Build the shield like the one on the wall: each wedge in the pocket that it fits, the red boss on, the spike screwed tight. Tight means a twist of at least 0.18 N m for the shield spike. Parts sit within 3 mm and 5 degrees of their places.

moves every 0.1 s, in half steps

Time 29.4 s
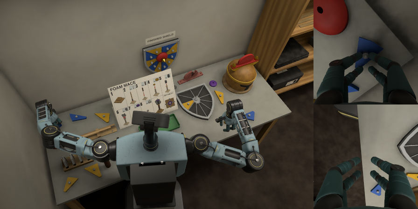C556 R602846440500600500467500594022t519481631i519519631m481518631r481481631e614805366 L331873460500600500411500545013t519514631i519485631m481487631r481514631e366793397

hold
hold
L501472498
L501442498
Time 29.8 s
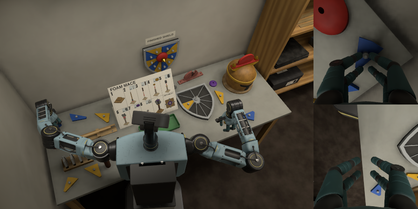C556 R602846440500600500467500594022t519481631i519519631m481518631r481481631e614805366 L331871460500600500411500545012t519514631i519486631m481487631r481513631e366793396

L503398499
L505366498
L508342497
L512330497
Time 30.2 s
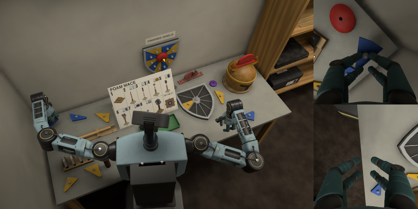C556 R602846440500600500467500594022t519481631i519519631m481518631r481481631e614805366 L331851460500600500411500545012t519514631i519486631m481487631r481513631e365790392

L519326498
L525330499
L534346499
L540366500e506460514
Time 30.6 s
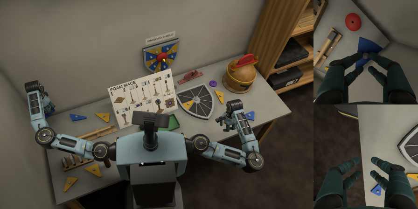C556 R602846440500600500467500594022t519481631i519519631m481518631r481481631e614805366 L334828460500600501411500545012t519514631i519486631m481487631r481513631e365785391

L547394500
L548422501
L547448500
L540468500
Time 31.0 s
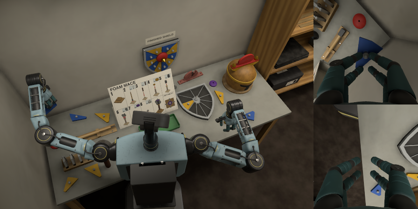C556 R602846440500600500467500594022t519481631i519519631m481518631r481481631e614805366 L342813461500600500411500545012t519514631i519486631m481487631r481513631e365781392

L531484500
L521494499
L512498499
hold
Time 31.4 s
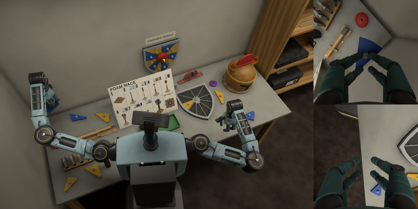C556 R602846440500600500467500594022t519481631i519519631m481518631r481481631e614805366 L346812461500600500411500545012t519514631i519486631m481487631r481513631e365781391

hold
Lt500498500m500501500r500499500
L501498498
hold
Lt500498499
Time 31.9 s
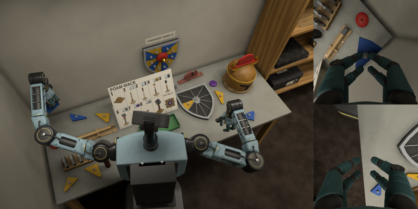C556 R602846440500600500467500594022t519481631i519519631m481518631r481481631e614805366 L346812461500600500411500545012t519513631i519486631m481488631r481513631e365781391

B501495502
Li500502500m500499500 B503486505
B505475508
Lm500500499 B507465511
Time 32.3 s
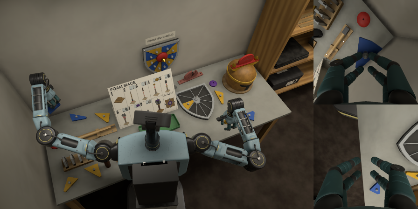C556 R605845442501600500465500594022t519481631i519519631m481518631r481481631e619805369 L349812461501600500410501544012t519513631i519485631m481488631r481512631e370781391

Li500503499 B509455514
B511447517
B513441519
B514437521
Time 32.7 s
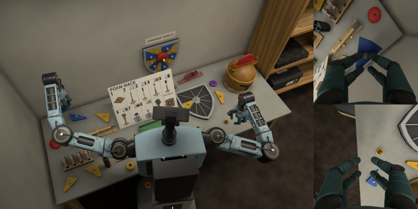C556 R623846453500600500461500592022t519481631i519519631m481518631r481481631e639805380 L366812460500600500408500540011t519513631i519486631m481488630r481512631e389781392

B515433522
B515430522
B515430522
B515431522
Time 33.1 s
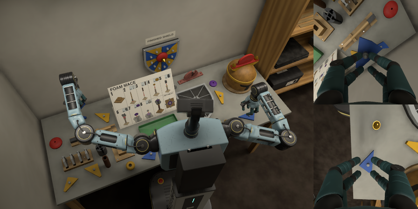C556 R641846468500600500456500590022t519481631i519519631m481518631r481481631e665805398 L384812460500600500406500534011t519513631i519486631m481488630r481512631e415781393

B515434522
B513438520
B512445518
B510452516
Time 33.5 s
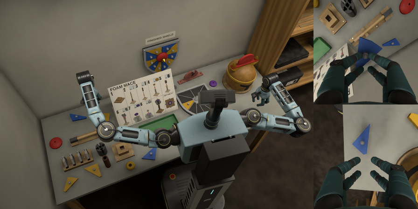C556 R662846485500600500451500587022t519481631i519519631m481518631r481481631e688805416 L406812462500600500404500529011t519513631i519486631m481488630r481512631e439781397

B509461513
B506470510
B504480506
B502490503
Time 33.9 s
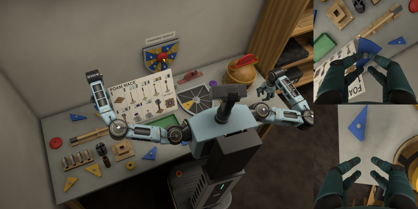C556 R673846496500600500448500585022t519481631i519519631m481518631r481481631e700805425 L418811463500600500403500525011t519513631i519486631m481488630r481512631e451781399

hold
hold
hold
hold
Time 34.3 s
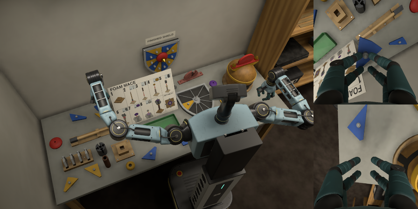C556 R672845496500600500447500585022t519481631i519519631m481518631r481481631e700805426 L417812463500600500403500525011t519513631i519486631m481488630r481512631e451781399

hold
hold
hold
hold
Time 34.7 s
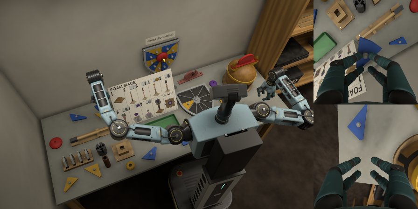C556 R673846496500600500447500585022t519481631i519519631m481518631r481481631e700805426 L418812463500600500403500525011t519513631i519486631m481488630r481512631e452781399

L529500505500512500500
L562498515500528500500
L607498528500554500500
L640498537500578500500
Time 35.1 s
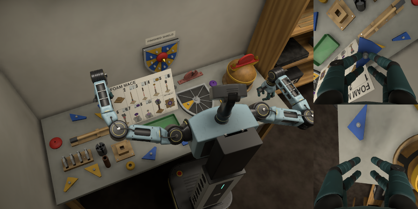C556 R673846496500600500447500585022t519481631i519519631m481518631r481481631e700805426 L423812465500600500405500533011t519513631i519486631m481488630r481512631e451781398

L664498542500596500500
L678498545501606498500
L685498546499612497500e506476534
L688500547499614497500e509466549
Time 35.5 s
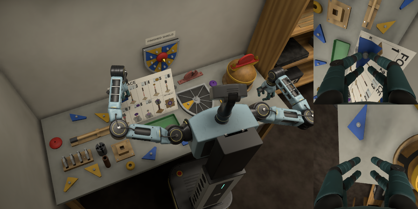C556 R673846496500600500447500585022t519481631i519519631m481518631r481481631e700805426 L451811473499600500438499579011t519513631i519486631m481488630r481512631e452780400

L688500547499616497500e514462562
L688500547499616497500e520460577
L687500546499616497500e530458590
L687500546499616497500e540456600
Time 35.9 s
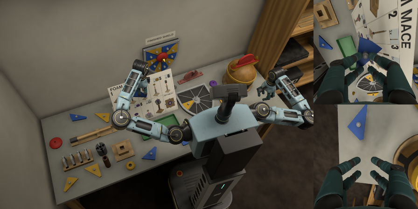C556 R673846496500600500447500585022t519481631i519519631m481518631r481481631e700805426 L480811481499600500496500600011t519513631i519486631m481488630r481512631e454774412

L687500546499616497500e550458607
L688502547500616496500e564462616
L688506547500614496500e575470619
L688510547500614496500e588478621
